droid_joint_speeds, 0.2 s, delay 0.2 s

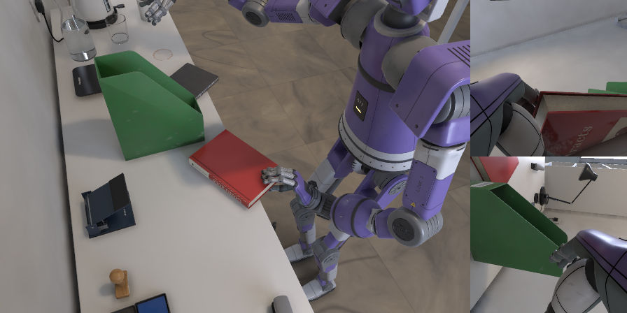R joints 47 55 20 69 97 -97 -123, 487 -488 1203, 84 10 -53, -9 99 6, 96, tips 15 -12 123, 21 106 124, 4 106 125, -12 107 122. L joints 15 25 -76 77 -132 -85 143, 301 9 916, 93 -37 0, 0 0 -100, 45, tips 15 -15 125, 21 -76 126, 4 -75 126, -12 -77 122. Torso joints 524. Camera 609 568 1784, -23 -60 -77, -94 34 1

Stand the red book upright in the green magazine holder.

[0.01, 0.00, -0.01, -0.01, 0.00, 0.00, -0.01, 0.00, 0.000, 0.000, 0.000, 0.000, 0.000, 0.000, 0.000, 0.000, 0.000, 0.000, 0.000, 0.000, 0.00, 0.00, 0.00, 0.00, 0.00, 0.00, 0.00, 0.69, 0.000, -0.016, 0.000, 0.000, 0.017, 0.000, 0.000, 0.018, 0.000, 0.000, 0.016, 0.000, 0.000]
